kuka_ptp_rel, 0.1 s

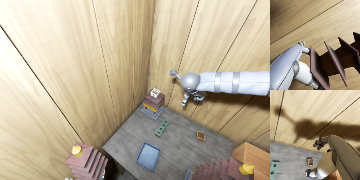R joints 98 49 -118 104 -124 85 -58, 550 -324 316, 0 0 -100, 50 -86 0, 68, tips 15 6 125, 24 89 126, 6 88 125, -10 40 66, -21 39 59. L joints -27 10 -48 95 74 98 29, 282 170 224, 98 13 16, 12 -99 7, 96, tips 13 6 124, 21 -78 125, 5 -153 102, -17 -145 97, -38 -123 85. Torso joints 828. Base. Head -3 44. Camera 132 -5 823, 71 -4 -70, -6 -100 0

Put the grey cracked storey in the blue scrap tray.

R: GRIP(68.1)
L: GRIP(95.6)
SET_base({forward 0.0, left 0.0, turn_left 2.62})
